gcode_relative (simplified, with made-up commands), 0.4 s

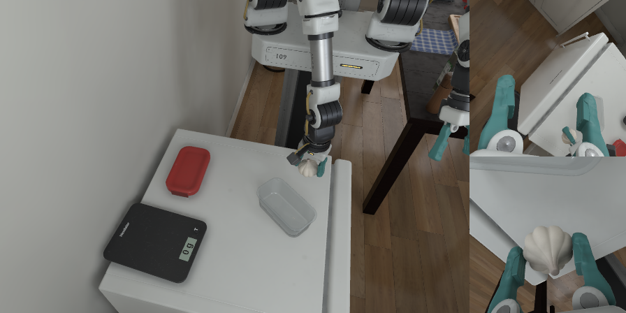R 409 21 85, 0 -1 -100, -34 -94 1, 53. L 490 274 301, 40 9 -91, 47 -87 12, 72. Camera 1021 -50 798, -64 -14 -76, -23 97 1

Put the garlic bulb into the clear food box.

T1 G91 G1 X89.6 Y-35.3 Z28.2 A0.1 B0.1 C-14.4 S48.4
T2 G91 G1 X0.4 Y-0.3 Z-0.1
